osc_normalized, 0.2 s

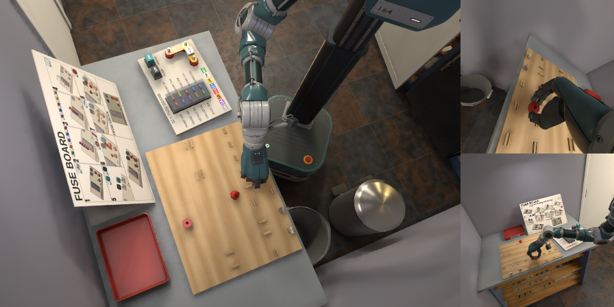R 495 -174 45, 2 1 -100, 90 44 2, 21, tips 15 27 124, 23 62 126, 6 63 125, -10 40 63, -21 40 56. Base. Camera 796 -244 1045, -32 -2 -95, -31 95 8

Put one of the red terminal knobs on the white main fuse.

[-0.029, -0.027, 0.169, -0.004, 0.005, 0.141, 0.87, -0.004, 0.007, -0.003, 0.000, 0.000, 0.000, 0.000, 0.000, 0.000, 0.000, 0.000, -0.009, 0.005, 0.007, -0.009, 0.000, 0.000, 0.000]
